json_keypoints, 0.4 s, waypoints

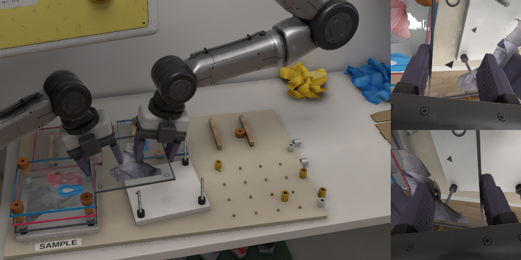R 38 -157 930, 2 27 -96, -8 -96 -27, 58. L 46 -51 930, -2 -26 -96, -7 -96 26, 58. Base. Camera -801 46 1628, 76 -26 -60, -33 -94 0
{"right": {"points": [35.5, -189.2, 1046.0, 41.0, -120.1, 940.7, 34.9, -194.6, 920.0]}, "left": {"points": [48.7, -19.1, 1046.2, 43.6, -88.0, 940.7, 49.4, -13.4, 920.2]}, "base": [0.0, 0.0, 0.000]}

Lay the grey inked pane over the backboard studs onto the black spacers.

{"right": {"points": [30.0, -252.0, 1044.0, 34.0, -182.7, 939.0, 30.0, -255.7, 918.2]}, "left": {"points": [39.3, -83.4, 1043.3, 35.3, -152.8, 938.3, 39.1, -79.9, 917.4]}}
